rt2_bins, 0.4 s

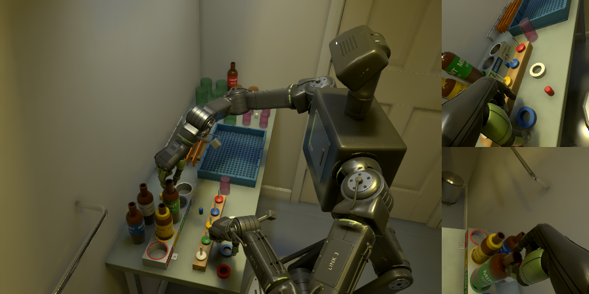R 532 -8 200, 13 11 -99, 74 65 17, 9, tips 15 30 125, 15 63 125, 7 45 63, -10 43 56, -22 42 51. L 354 102 46, 0 1 -100, -51 86 1, 41, tips 15 -8 124, 15 -85 125, 6 -43 74, -10 -40 66, -21 -39 59. Base. Camera 410 800 1021, -3 -77 -64, -100 2 2

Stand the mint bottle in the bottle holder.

0 127 128 123 128 128 128 255 128 128 128 128 128 128 128 128 128 128 128 128 128 128 128 128 128 128 128 128 128 147 128 128 128 128 128 128 128 128 128 128 128 128 128 128 128 128 128 128
